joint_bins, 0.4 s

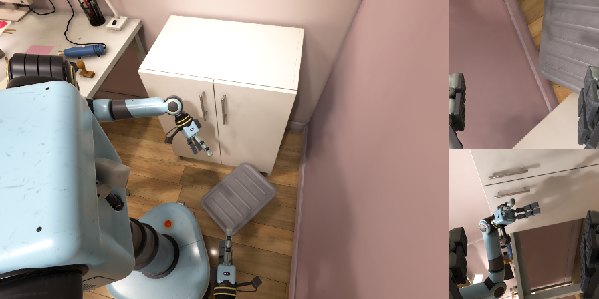R joints -18 12 100 -81 65 -5, 323 -97 670, 37 92 -14, -16 -9 -98, 104. L joints -15 33 109 69 -65 23, 343 244 628, 26 -62 -74, -29 68 -67, 104. Torso joints 327. Camera 292 -246 1466, 14 49 -86, 94 -33 -4

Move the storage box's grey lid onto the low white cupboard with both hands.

128 128 130 128 128 128 255 128 129 129 129 129 129 255 120
